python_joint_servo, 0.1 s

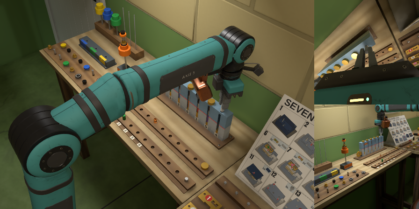R joints 17 3 91 0 87 -159, 659 -184 158, 0 1 -100, -61 -79 0, 11. Camera -64 -468 885, 57 44 -70, 60 -80 -1
arm.servo_j([0.301, 0.048, 1.581, 0.007, 1.514, -2.782])
arm.gripper.move(0.011)

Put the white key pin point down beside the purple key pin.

arm.servo_j([0.301, 0.047, 1.607, 0.006, 1.489, -2.781])
arm.gripper.move(0.007)
